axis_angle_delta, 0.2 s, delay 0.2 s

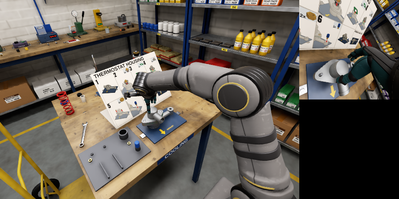R 555 -82 123, -3 -1 -100, 60 -80 -1, 65, tips 13 1 105, 18 78 105, 4 78 106. Base. Camera 96 263 583, 65 -48 -59, -63 -78 -6

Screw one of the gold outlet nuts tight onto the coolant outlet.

position: 0.1 3.9 1.8; rotation: -0.01 0.00 1.00 9.1; gripper: 6.5; thumb: 0.0 0.0 0.0; index: 0.0 0.0 0.0; middle: 0.0 0.0 0.0
